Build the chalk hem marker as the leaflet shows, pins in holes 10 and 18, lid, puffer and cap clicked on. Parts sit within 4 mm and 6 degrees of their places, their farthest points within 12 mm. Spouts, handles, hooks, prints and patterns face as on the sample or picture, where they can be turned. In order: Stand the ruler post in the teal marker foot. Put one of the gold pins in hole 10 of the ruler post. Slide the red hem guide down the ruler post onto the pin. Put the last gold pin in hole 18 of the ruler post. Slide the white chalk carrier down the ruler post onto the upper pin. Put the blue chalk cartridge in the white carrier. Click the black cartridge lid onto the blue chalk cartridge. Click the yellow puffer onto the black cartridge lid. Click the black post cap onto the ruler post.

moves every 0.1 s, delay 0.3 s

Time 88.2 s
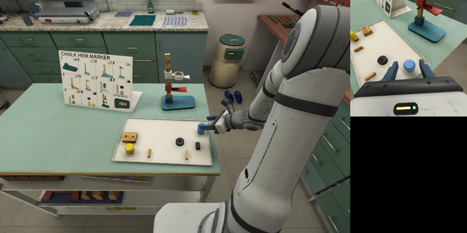C548 R532649372438562548561500579058e553530304

hold
hold
R498505502
R497512503
R495517505500500501500
R495519505
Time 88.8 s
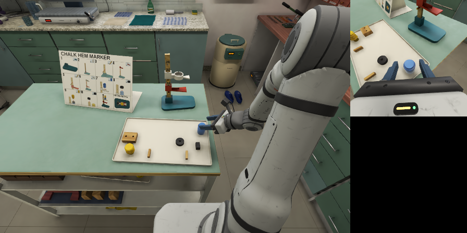C548 R532649372438562548561500579058e553530304

R495518504
R495516503
R496512503
R497509502
R499505501
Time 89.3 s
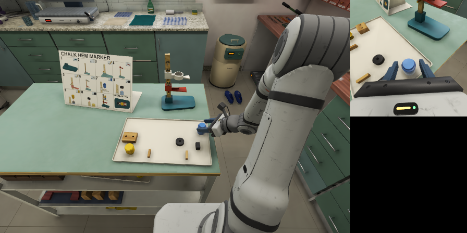C548 R530658374438562548561500579058e555536314

hold
hold
R500500500500500500460
R500500500500500500460
R500500500500500500460
hold
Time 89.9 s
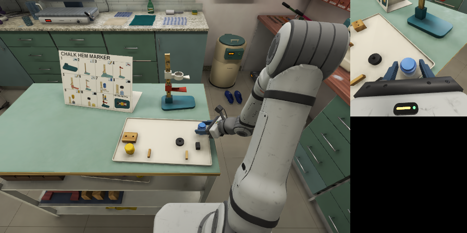C548 R529662375438562548561500579058e555538316

R500500499500500500460
R500500499500500500460
hold
R500500500
hold
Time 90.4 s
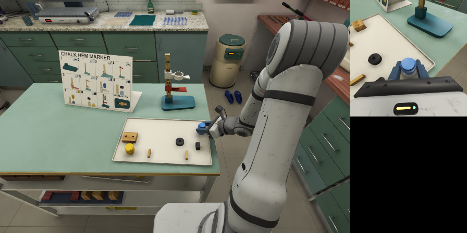C548 R529662375438562548561500579039e555538316

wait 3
R500493500
R500484501
R499470502
R497459506
R493453513500499500500
R490452519500498501500
R487454525500497501500
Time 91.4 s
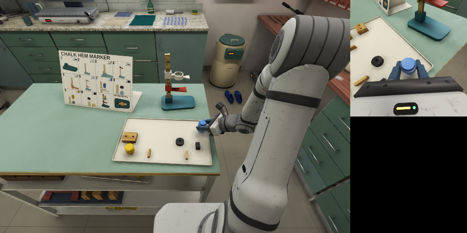C548 R529653376438562548561500579039e551532307

R486456529500497501500
R484459532500497501500
R483461535500497501500
R482466538500497501500
R481470540499497501500
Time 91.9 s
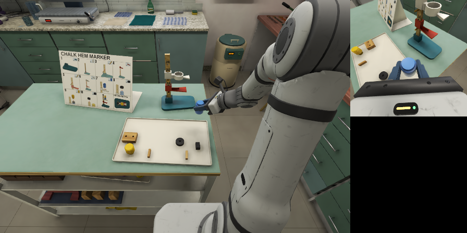C548 R522629387435562545558501582039e545526298

R479474542499497501500
R478477544500497501500
R477482545500496502500
R477486544500496502500
R480490539500497501500
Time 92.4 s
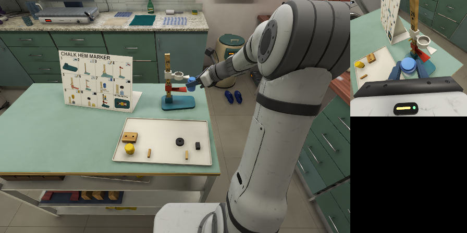C548 R512613408432562539552503585039e541530306

R484492532500498501500
R489495522
R493498514501499501500
R497499506
hold
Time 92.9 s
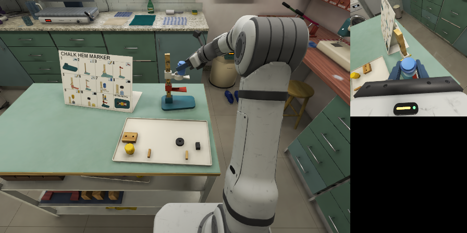C548 R502607428429561534547505588039e539539321

hold
hold
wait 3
R499504500
R499508500
R499510500
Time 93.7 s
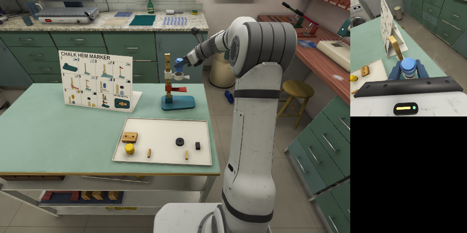C548 R501607430428560535546505588039e539540322

R500509500
R500508499
R500507499
R499507499
R499508499
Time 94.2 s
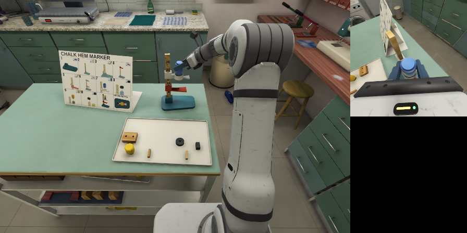C548 R500611430428560535546505588039e539541323

R500509500
R500507500
R500504500
hold
hold
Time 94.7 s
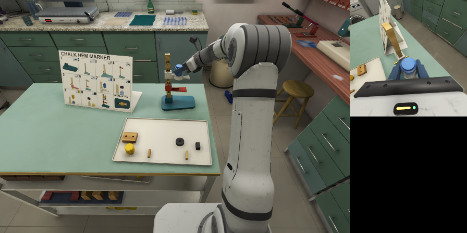C548 R500616430428560535546505588039e539542325

R500500500499500500515
hold
R500500500500500500500
hold
hold
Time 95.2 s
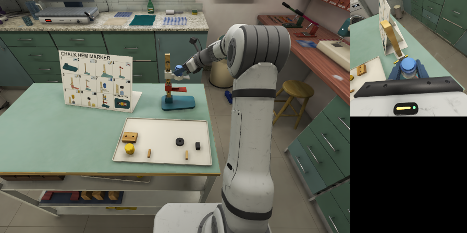C548 R500616430428560534546505588047e539542325

hold
R504494498
R508488496
R515480492
R518476488
R518483478500499499500
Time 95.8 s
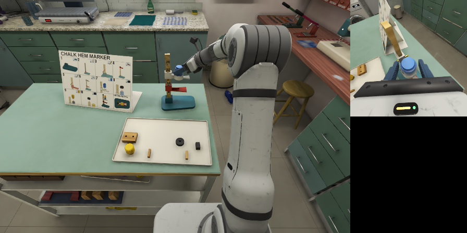C548 R502614429428560534546505588054e539541324

R515495467500498499500
R509510460500497500500
R503521457501497500478
R500529456501496499500
R498532455500496499500
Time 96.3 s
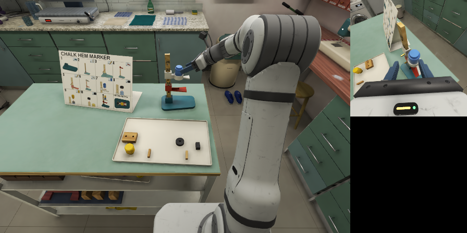C548 R509609416428560533545505589054e542534313

R497533456500496499500
R497533457500497499500
R497533456500497499500
R497533456500496499500
R497533456500496499500
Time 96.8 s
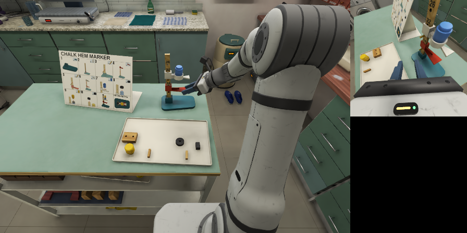C548 R509625394426561530539503592032e542530305

R498533456500496499500
R498532456501497499500
R498531457501497499500
R497528463500497499500
R498523470500497499500
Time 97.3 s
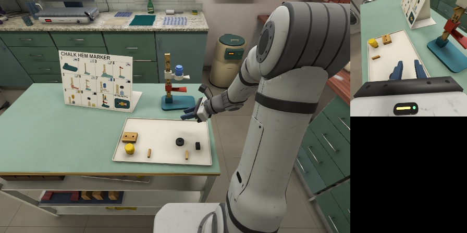C548 R507643371426562527534501594032e543529304

R499516479
R499509486500499500500
R500504494
hold
R500500500
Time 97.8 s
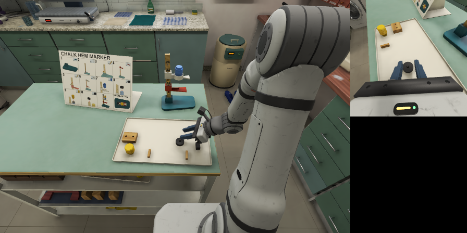C548 R506653357426562525531499595032e544531307

hold
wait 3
R497507501500500500496
R495513502
R493518503
R492518503
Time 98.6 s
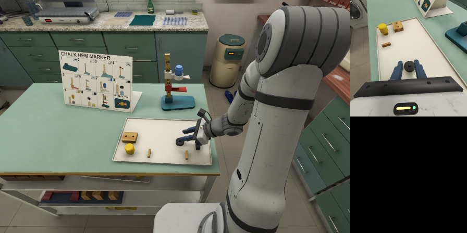C548 R506654357425562524531499595032e544531309

R493516502
R495512502499500500500
R497506501
R499502500
hold
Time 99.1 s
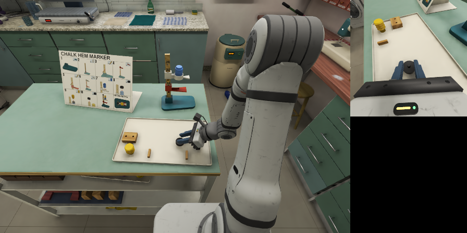C548 R503663358425562524531500595028e543537318

R500500500500500500473
R500500500
hold
hold
hold
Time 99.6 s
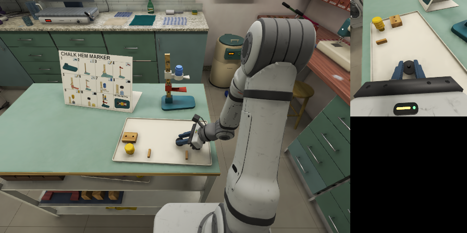C548 R502664358425562524531500595023e543538318

hold
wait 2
R500493500
R500484501
R500471503
R500460507500501500500
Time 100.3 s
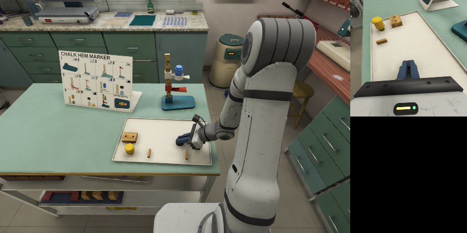C548 R502664358425562524531500595009e543537317

R500455517500502500500
R499455526500503501500
R499458534500505501500
R500461538500506501500
R500464541500506500500
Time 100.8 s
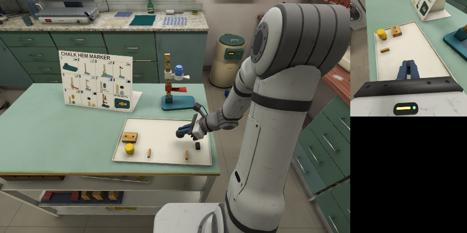C548 R502645363426562525532501595009e540527301

R500466543500506500500
R500466544500506501500
R500466543500507501500
R500467544499507501500
R500468544499506501500
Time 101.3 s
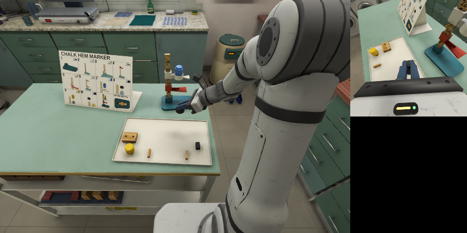C548 R502626383428562531541502591009e539526297

R500469545500506500500
R500469545500507500500
R500471546500507501500
R500474546500507501500
R500481542500506501500
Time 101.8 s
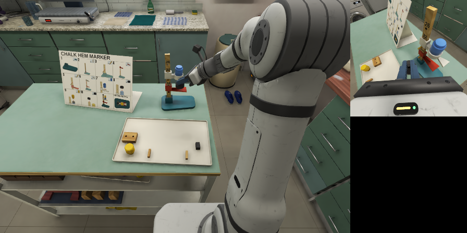C548 R502609406432562538551503586009e538528303

R500486535500506501500
R500493525
R500497516501503500500
R500500507
hold
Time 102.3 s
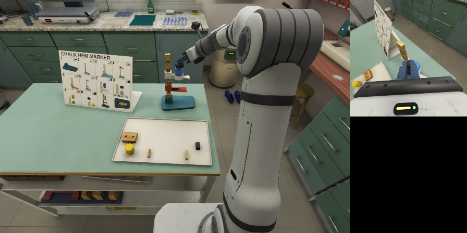C548 R502598427435562545560505580009e537534313

R501499500
hold
hold
hold
hold
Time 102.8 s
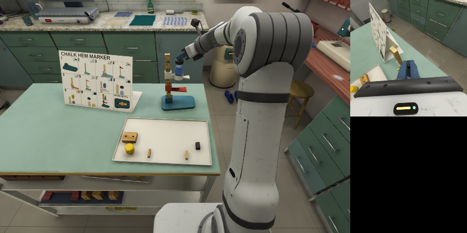C548 R502598430436562546561505579009e537534314

R499505500499500500500
R499509500
R499510500
R500509499
R500508499
R500508500
R500508500
